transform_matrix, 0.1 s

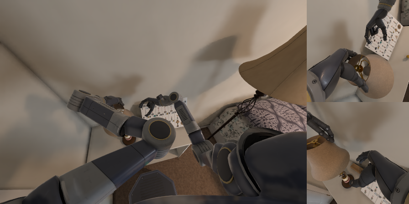R 512 -49 361, -24 67 -70, 94 34 0, 70, tips 16 4 125, 24 89 126, 7 89 126, -10 41 66, -22 39 59. L 482 114 446, 0 6 -100, -82 58 3, 96, tips 15 17 120, 22 -108 123, 4 -107 125, -12 -101 121, -28 -100 104. Base. Camera 107 -20 937, 62 -14 -77, -23 -97 0
right matrix: -0.242 0.939 -0.243 0.512 0.662 0.343 0.667 -0.049 0.709 0.000 -0.705 0.361; gripper: 0.070; thumb: 0.016 0.004 0.125; index: 0.024 0.089 0.126; middle: 0.007 0.089 0.126; ring: -0.010 0.041 0.066; little: -0.022 0.039 0.059
left matrix: -0.576 -0.817 0.004 0.482 -0.816 0.575 0.057 0.114 -0.049 0.029 -0.998 0.446; gripper: 0.096; thumb: 0.015 0.017 0.120; index: 0.022 -0.108 0.123; middle: 0.004 -0.107 0.125; ring: -0.012 -0.101 0.121; little: -0.028 -0.100 0.104
base: 0.000 0.000 0.000

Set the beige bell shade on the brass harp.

right matrix: -0.242 0.939 -0.243 0.513 0.663 0.343 0.666 -0.049 0.709 0.000 -0.705 0.361; thumb: 0.015 0.004 0.124; index: 0.024 0.090 0.125; little: -0.021 0.039 0.059
left matrix: -0.576 -0.818 0.000 0.482 -0.816 0.575 0.057 0.115 -0.047 0.033 -0.998 0.452; gripper: 0.093; thumb: 0.015 0.007 0.124; index: 0.021 -0.103 0.125; middle: 0.004 -0.104 0.125; ring: -0.012 -0.100 0.121; little: -0.028 -0.101 0.104
